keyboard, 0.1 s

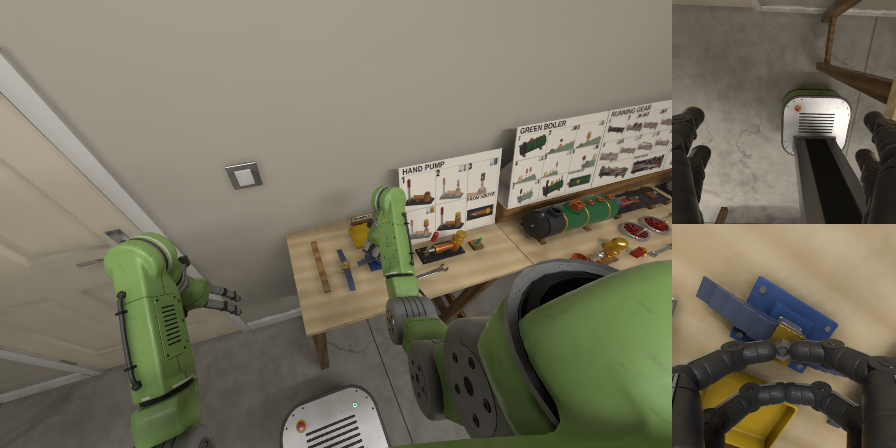R 147 724 474, 0 100 0, -66 0 -75, 8, tips 19 -12 131, 18 12 130, -18 6 129, -18 -5 129. L -321 599 210, 0 100 0, 95 0 30, 126, tips 18 74 147, 18 -74 147, -18 -74 147, -18 74 147. Base. Camera 772, 0 77 64, 100 0 0

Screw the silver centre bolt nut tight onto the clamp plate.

R> d3 w1 e13 x8
